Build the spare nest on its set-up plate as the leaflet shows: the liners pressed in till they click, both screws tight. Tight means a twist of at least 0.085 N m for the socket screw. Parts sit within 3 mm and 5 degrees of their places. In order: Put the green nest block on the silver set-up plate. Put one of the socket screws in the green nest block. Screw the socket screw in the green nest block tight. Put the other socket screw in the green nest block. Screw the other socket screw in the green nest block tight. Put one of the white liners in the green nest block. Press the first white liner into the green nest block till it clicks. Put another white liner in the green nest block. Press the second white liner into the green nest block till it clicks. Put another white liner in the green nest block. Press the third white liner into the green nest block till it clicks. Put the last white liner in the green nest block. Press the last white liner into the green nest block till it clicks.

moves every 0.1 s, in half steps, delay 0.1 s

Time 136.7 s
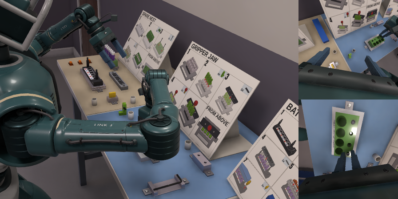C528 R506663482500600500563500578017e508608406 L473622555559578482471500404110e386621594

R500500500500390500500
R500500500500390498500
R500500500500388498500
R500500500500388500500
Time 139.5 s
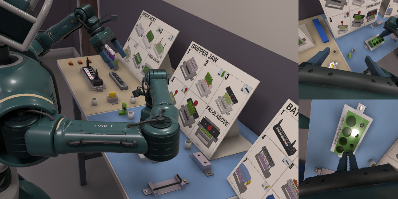C528 R506663482499600500559501581008e508609406 L473622555559578482471500404110e386621594

R502500500500612500500
R502500500500612500500
R502500500500612500500
R502500500500612500500
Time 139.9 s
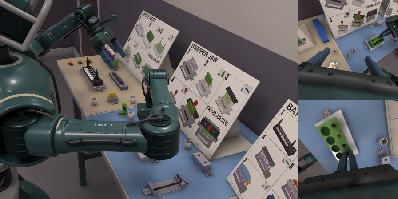C528 R506663482499600500599501511008e508609406 L473622555559578482471500404110e386621594

R502500500500612500500
R500500500500612500500
R500500500500612500500
R500500500500612500500e500490498
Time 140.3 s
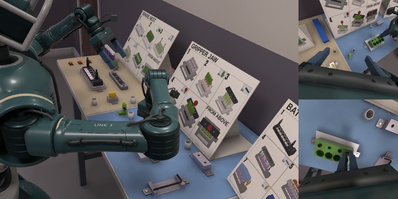C528 R506664482500600500576500435008e508609406 L473622555559578482471500404110e386621594

R500500500500610500500
R500498500500610500500
R500498500500612502500
R500498500500612502500
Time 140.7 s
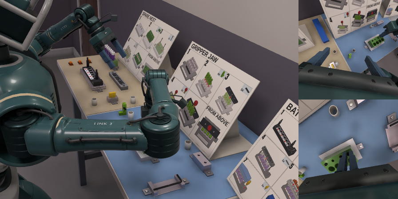C528 R506664482500600500504500400008e508607406 L473622555559578482471500404110e386621594

R500498500500612500500
R500498500500612500500
R500498500500612500500
R500498500500608500500e500492498
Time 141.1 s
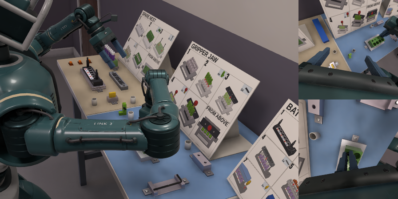C528 R506664482500600500429500429008e508607406 L473622555559579482471500404110e386621594

R500498500500574500500
R500498500500530500500
hold
hold
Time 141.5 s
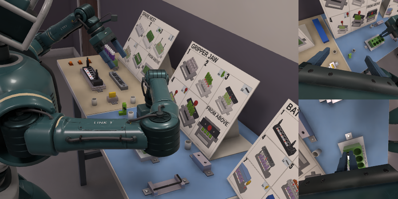C528 R506664482500600500406500466008e508606406 L473622555559578482471500404110e386621594

R500498500500500500510
R500498500500500500509
hold
hold
R500502500500484500500
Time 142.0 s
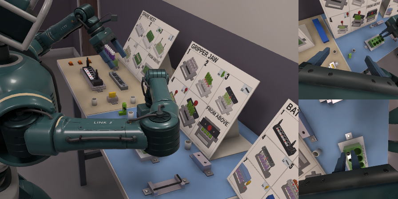C528 R506663482500600500406500466017e508606406 L473622555559578482471500404110e386621594

R500502500500442500500
R500500500500404500500
R500500500500390500500
R500500500500388500500
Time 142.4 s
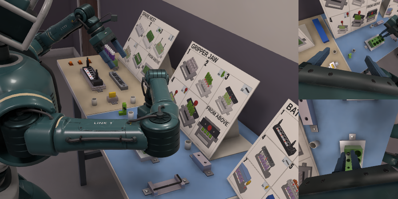C528 R506663482500600500426500433017e508607406 L473622555559578482471500404110e386621594

R500500500500388500500
R502500500500388498500e500496498
R502500500500388498500
R500500500500390500500
